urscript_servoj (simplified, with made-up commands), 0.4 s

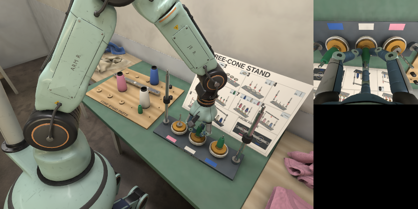R joints 42 21 114 11 38 -106, 307 -298 862, 1 -1 -100, 57 82 0, 21, tips 0 -18 147, 16 9 147, -17 10 147. Torso joints 210. Base. Camera -157 -409 1397, 62 42 -66, 55 -84 -1
servoj([0.7395, 0.3648, 1.9886, 0.1984, 0.6566, -1.8550])
rq_move(217)
set_thumb([0.000, -0.018, 0.147])
set_index([0.016, 0.009, 0.147])
set_middle([-0.017, 0.010, 0.147])
set_torso([0.210])
set_base([0.000, 0.000, 0.0000])

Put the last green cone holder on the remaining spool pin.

servoj([0.7606, 0.2657, 1.9983, 0.1823, 0.7471, -1.8350])
rq_move(186)
set_thumb([0.000, -0.027, 0.147])
set_index([0.024, 0.014, 0.147])
set_middle([-0.023, 0.013, 0.146])
